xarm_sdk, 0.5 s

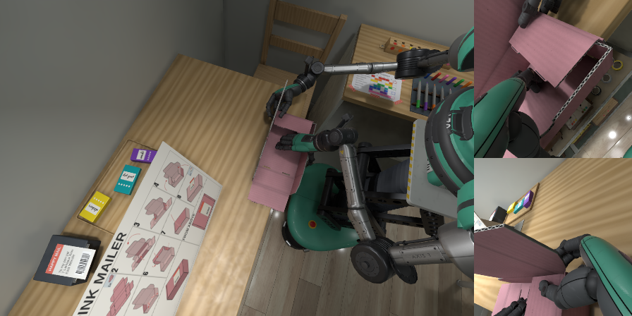R 477 -72 870, -15 97 -20, 95 9 -30, 21, tips 21 37 124, 23 79 125, 7 69 125, -10 41 64, -21 40 57. L 350 22 815, -16 13 -98, -95 25 19, 96, tips -1 1 121, 21 -130 106, 5 -117 111, -13 -131 105, -31 -124 85. Base. Camera 472 417 1570, 11 -36 -93, -93 -36 2
right.set_servo_cartesian([477.0, -72.4, 869.6, -123.8, -69.0, 41.1])
right.set_gripper_position(189)
right.move_thumb(20.5, 37.3, 123.7)
right.move_index(23.4, 78.7, 125.1)
right.move_middle(6.7, 68.5, 125.4)
right.move_ring(-10.0, 40.7, 63.8)
right.move_little(-21.4, 39.7, 57.5)
left.set_servo_cartesian([350.2, 22.5, 815.4, 169.2, 5.1, -105.4])
left.set_gripper_position(850)
left.move_thumb(-1.0, 0.8, 121.2)
left.move_index(20.7, -129.9, 106.5)
left.move_middle(5.1, -116.8, 110.7)
left.move_ring(-12.6, -130.8, 104.6)
left.move_little(-30.7, -124.0, 84.8)
base.move(0.0, 0.0, 0.0)

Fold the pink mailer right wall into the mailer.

right.set_servo_cartesian([477.6, -67.4, 858.5, -123.7, -68.6, 41.3])
right.set_gripper_position(200)
right.move_thumb(15.0, 34.5, 124.1)
right.move_index(23.4, 78.9, 125.1)
right.move_middle(6.3, 65.5, 124.9)
right.move_ring(-10.0, 40.7, 64.8)
right.move_little(-21.2, 39.7, 57.4)
left.set_servo_cartesian([343.5, 24.0, 801.5, 164.9, 4.9, -106.6])
left.set_gripper_position(834)
left.move_thumb(-0.7, -1.2, 121.9)
left.move_index(20.8, -129.7, 106.6)
left.move_middle(8.5, -107.5, 117.4)
left.move_ring(-12.6, -130.3, 105.2)
left.move_little(-30.9, -124.6, 83.7)
